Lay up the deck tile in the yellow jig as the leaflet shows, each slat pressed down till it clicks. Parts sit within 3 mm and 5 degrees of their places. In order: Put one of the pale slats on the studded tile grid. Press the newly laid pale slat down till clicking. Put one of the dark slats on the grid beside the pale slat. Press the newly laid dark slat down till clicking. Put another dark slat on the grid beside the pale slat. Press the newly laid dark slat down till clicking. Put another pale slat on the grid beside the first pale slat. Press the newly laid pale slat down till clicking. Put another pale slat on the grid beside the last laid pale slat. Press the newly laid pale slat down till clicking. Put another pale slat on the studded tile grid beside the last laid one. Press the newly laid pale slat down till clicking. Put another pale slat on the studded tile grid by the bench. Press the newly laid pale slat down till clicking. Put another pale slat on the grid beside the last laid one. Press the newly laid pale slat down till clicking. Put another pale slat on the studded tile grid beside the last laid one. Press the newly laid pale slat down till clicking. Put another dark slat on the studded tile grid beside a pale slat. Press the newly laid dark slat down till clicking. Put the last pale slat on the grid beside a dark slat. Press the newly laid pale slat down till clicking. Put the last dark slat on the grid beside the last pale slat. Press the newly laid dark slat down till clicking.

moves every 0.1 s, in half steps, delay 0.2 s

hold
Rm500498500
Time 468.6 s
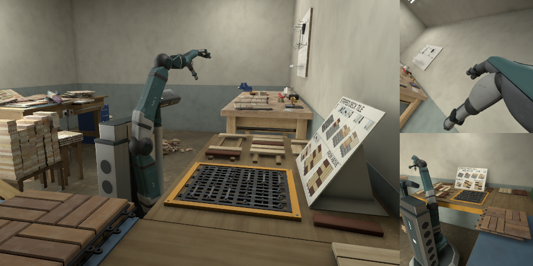C512 R498494602558554561545416531096t515488623i521606624m504606625e436574538

Ri498500500m500481499
Ri496500500m500456485
Ri495500500m501444462
Ri496500500m502457456
Rm502480467
hold
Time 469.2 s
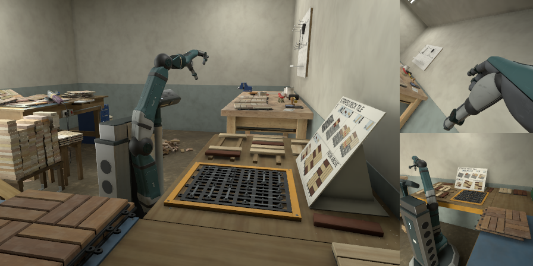C512 R498494602558554561545416531074t515488623i517605624m505549593e436574538

Rm501498493
Rt500501501i500498501m500500495
R510510506496500500500t500511501i500483501
R524524517487502499500t500512501i500484501
R539542529475502499500t500513501i500487500
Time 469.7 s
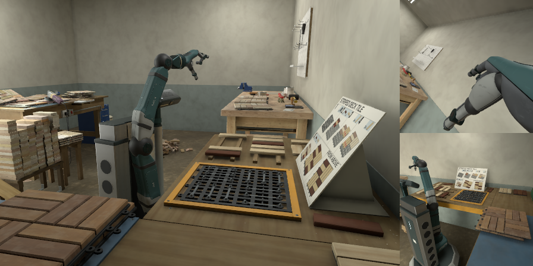C512 R499495603558555560545417532068t515489623i516601625m506544575e436574538

R552558537466500498500t500509501i500490500
R564570544459500498500i499494500
R571580549454498498500t500503498i500494500
R572588547453496499500t500507499i500498500
R570592543453494499500t500503500i500494500
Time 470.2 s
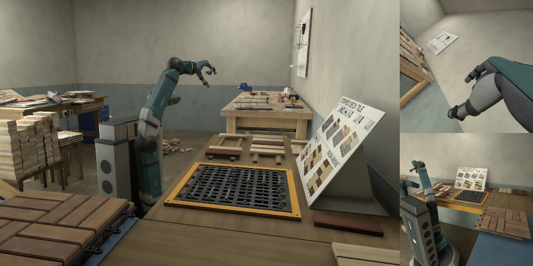C512 R514512612559570539544431558044t515504625i515583625m506544574e442572544

R567596539451492500500t501519499i502478497m500500497
R565598536451488500500t500503500i500497500m500499500
R564600533451486500500t501521497i501486497m500500498
R562602529450484502500t499495500i498513501m500500502
R554598524454484502500i499510501
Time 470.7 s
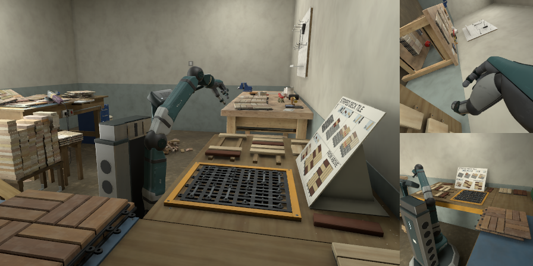C512 R533539621557582508537465586025t516517624i516571625m506543573e451572552

R545588518460484504500
R535568512470486503500
R525552509477490502500
R512528503487494502500
R505512503
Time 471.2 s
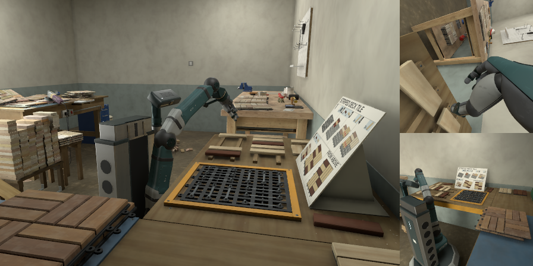C512 R544561625555582488524498597035t515512624i515581626m506544575e459573559

R500500500
R500498500500500500500
hold
hold
hold
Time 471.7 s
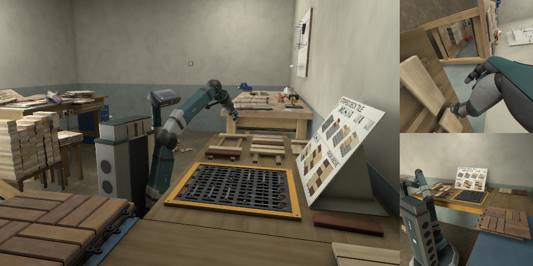C512 R545562625555582487523500597035t515512624i515581626m506544575e460573559

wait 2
Re494490494
hold
R498502499e489482491
Re487480490
Re487478490
Re489478491
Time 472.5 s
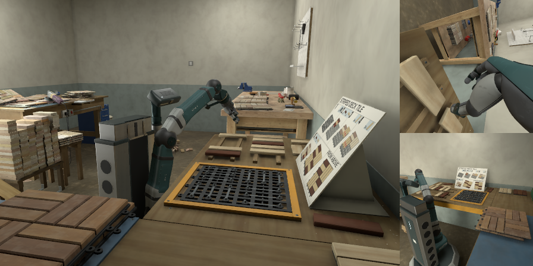C512 R545562625555582487523500597035t515512624i515581626m506544575e457570557

Re489476491
Re487474490
Re487472490
Re487470490
Re487468490
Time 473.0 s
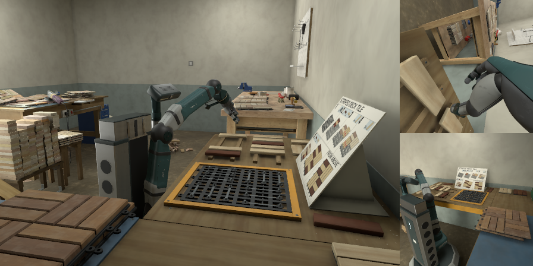C512 R545562625555582487523500597035t515512624i515581626m506544575e454563555

Re486466489
Re487466490
Re487464490
Re487462490
Re487460490
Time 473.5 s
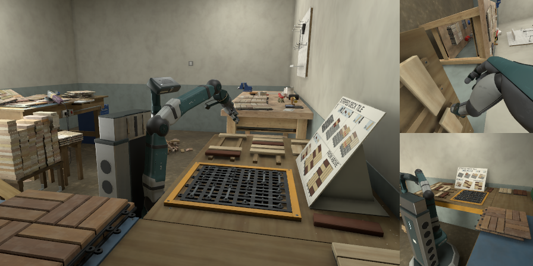C512 R545562625555583487523500597035t515512624i515581626m506544575e450554552

Re489460491
Re489460491
Re491460492
Re493460493
Re493460493
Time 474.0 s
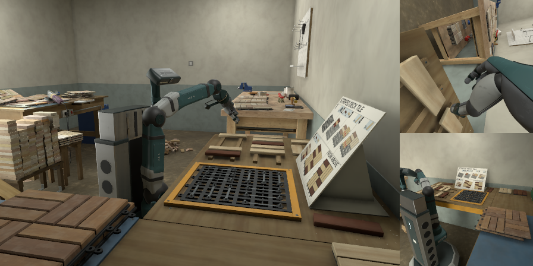C512 R545562625555582487523500597035t515512624i515581626m506544575e447543549

R500500500e494460494
Re494460494
Re496460495
Re495460497
Re495460497
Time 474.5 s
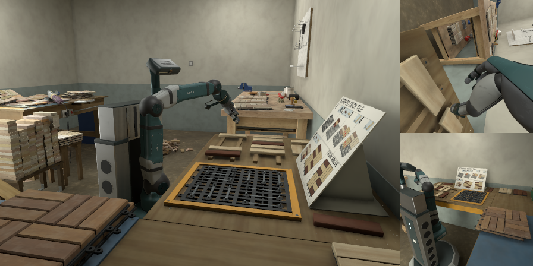C512 R545562625555582487523500597035t515512624i515581626m506544575e445532547

Re497460498
Re498460499
Re498460499
Re498460499
Re500460500
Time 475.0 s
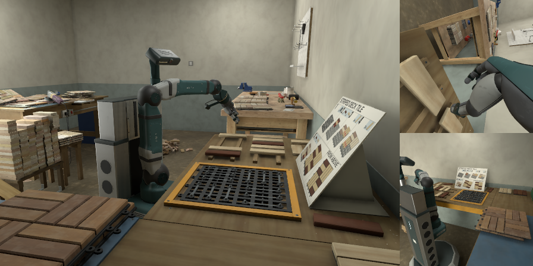C512 R545562625555582487523500597035t515512624i515581626m506544575e445521547

Re502460501
Re502460501
Re502460501
Re503460502
Re503460502
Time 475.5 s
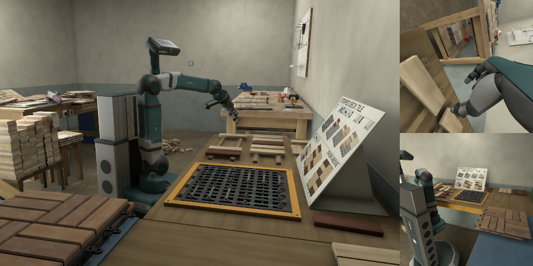C512 R545562625555582487523500597035t515512624i515581626m506544575e445510547

Re505460503
Re504460505
Re506460506
Re506460506
Re507460507
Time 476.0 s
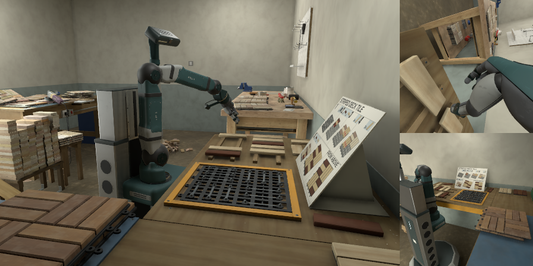C512 R545562625555582487523500597035t515512624i515581626m506544575e446499548

Re509460508
Re509460508
Re509460508
Re511460509
Re511462509
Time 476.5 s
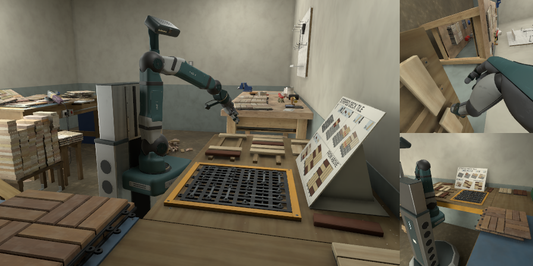C512 R545562625555582487523500597035t515512624i515581626m506544575e448488550

Re511466509
R500498500e509472508
Re507474507
Re507476507
Re507478507
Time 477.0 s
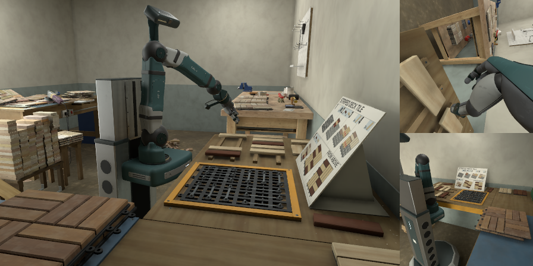C512 R545562625555582487523500597035t515512624i515581626m506544575e451479552

Re506482506
Re506484506
R498498499
Re503488502
hold
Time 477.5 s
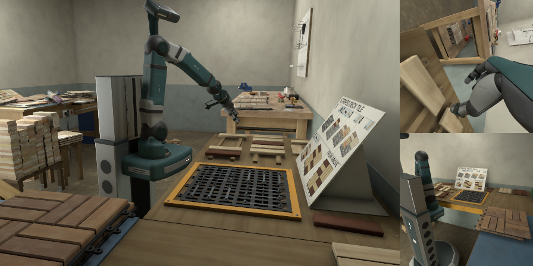C512 R545562625555583487523500597035t515512624i515581626m506544575e453474554

Re505490503
hold
hold
hold
hold
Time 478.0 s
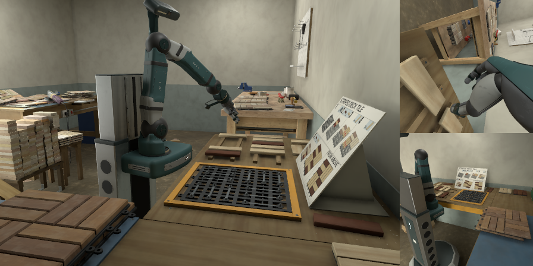C512 R545562625555582487523500597035t515512624i515581626m506544575e454472554

hold
R500500500
hold
Re504490505
hold
Re507486507
Re509484508
R500500500e511480509
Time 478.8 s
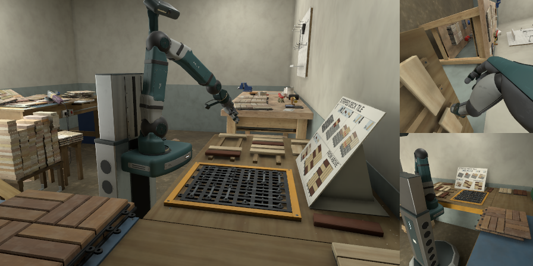C512 R545562625555582487523500597035t515512624i515581626m506544575e455470555

Re511482509
Re511480509
Re514476511
Re515474514
Re517472515
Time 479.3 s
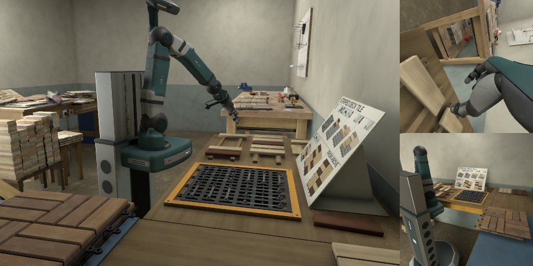C512 R545562625555582487523500597035t515512624i515581626m506544575e458465558

Re518472516
Re520472517
R500502500e522470518
Re523468519
Re524468522
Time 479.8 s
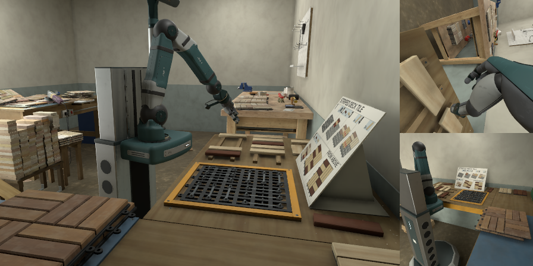C512 R545562625555583487523500597035t515512624i515581626m506544575e463457562

Re524468522
Re526470523
Re526470523
Re526472523
Re526474523
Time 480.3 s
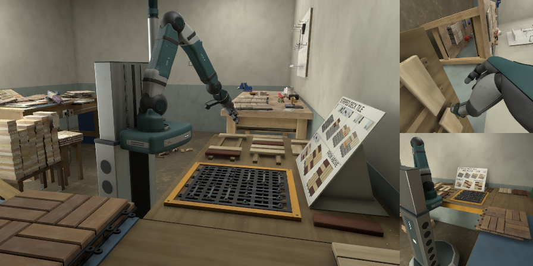C512 R545562625555582487523500597035t515512624i515581626m506544575e470448568

Re526474523
Re527476524
Re527476524
Re527478524
Re527480524
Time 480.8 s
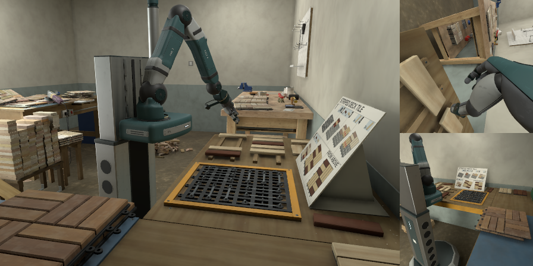C512 R545562625555583487523500597035t515512624i515581626m506544575e478441574

Re527480524
Re527482524
Re527484524
Re526484523
Re526486523
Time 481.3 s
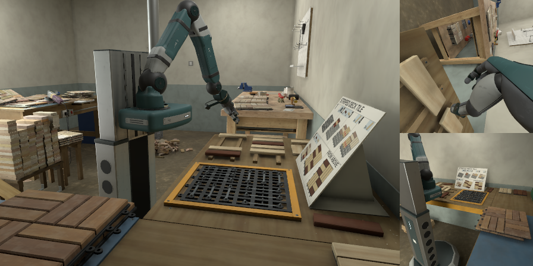C512 R545562625555583487523500597035t515512624i515581626m506544575e485436581

Re526486523
Re526486523
Re526488523
Re524488522
Re522490521
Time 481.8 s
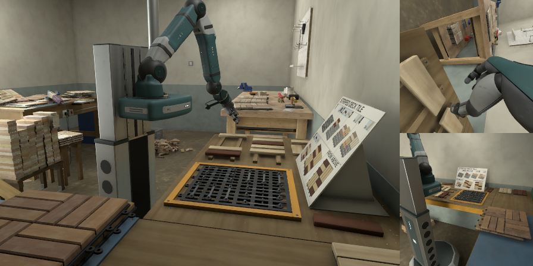C512 R545562625555583487523500597035t515512624i515581626m506544575e493433587

Re521490520
Re522492518
Re522492518
R498498499e520494517
Re515494514
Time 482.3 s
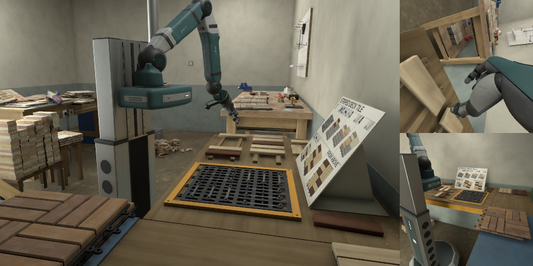C512 R545562625555583487523500597035t515512624i515581626m506544575e499430592

Re512496512
Re509496508
Re509498508
Re507496507
hold
